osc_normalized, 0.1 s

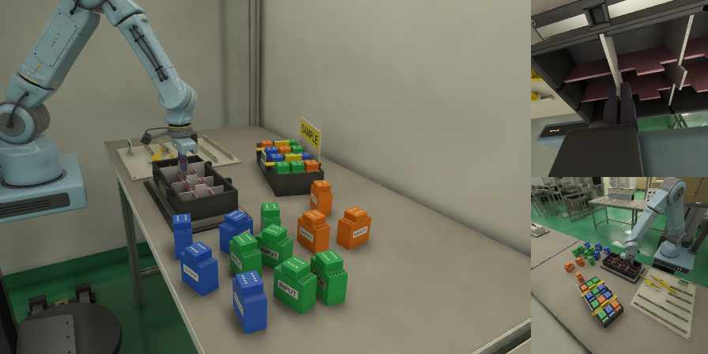R 439 -222 70, 0 0 -100, 0 -100 0, 2. Base. Camera 166 -1209 441, 45 81 -38, 88 -48 1

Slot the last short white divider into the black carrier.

[0.002, -0.004, -0.039, 0.000, 0.000, 0.000, 1.00, 0.000, 0.000, 0.000]
